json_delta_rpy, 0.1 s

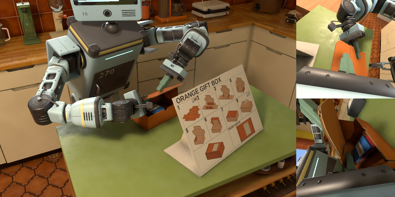R 455 -74 121, -37 89 -27, 54 -3 -84, 8. L 518 -43 187, -11 -70 -70, -99 9 6, 0. Base. Camera 1282 -754 762, -66 55 -51, 65 76 -2

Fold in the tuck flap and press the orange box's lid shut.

{"right": {"grip": 0.05}, "left": {"position": {"x": 3.3, "y": 0.1, "z": -6.9}, "rotation": {"roll": 0.2, "pitch": -0.1, "yaw": 0.0}}}
